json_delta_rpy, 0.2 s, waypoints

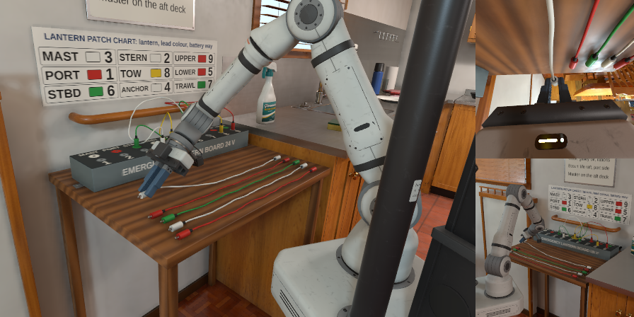R 338 464 54, -36 63 -69, -85 -52 -4, 13. Base. Camera -376 521 392, 87 -35 -33, -35 -93 6

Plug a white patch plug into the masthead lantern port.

{"arm": {"position": {"x": 16.4, "y": 15.2, "z": 70.0}, "rotation": {"roll": -8.0, "pitch": -13.4, "yaw": 9.9}, "grip": 0.06}, "base": {"forward": 0.2, "left": 0.0, "turn_left": 0.0}}
